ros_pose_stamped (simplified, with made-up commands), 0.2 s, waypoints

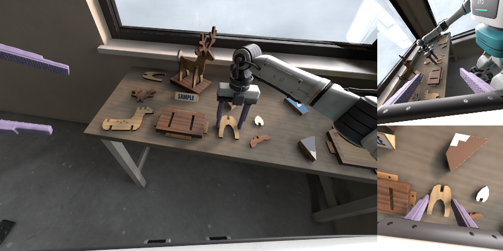R 527 -177 15, -15 3 -99, -16 -99 -1, 73. L 395 255 290, 15 -86 -49, -96 -2 -27, 128. Base. Head -2 52. Camera 145 -3 501, 62 -2 -79, -4 -100 0
right_pose: {position: {x: 0.5272, y: -0.1768, z: 0.0145}, orientation: {x: -0.994, y: 0.080, z: 0.078, w: 0.009}}
right_gripper: {position: 0.0728}
left_pose: {position: {x: 0.3946, y: 0.2554, z: 0.2903}, orientation: {x: 0.566, y: -0.652, z: 0.433, w: 0.258}}
left_gripper: {position: 0.1280}
base: {forward: 0.0000, left: 0.0000, turn_left: 0.000}
head: {pan: -0.040, tilt: 0.904}

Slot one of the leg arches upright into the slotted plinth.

right_pose: {position: {x: 0.5272, y: -0.1769, z: 0.0145}, orientation: {x: -0.994, y: 0.080, z: 0.078, w: 0.009}}
right_gripper: {position: 0.0559}
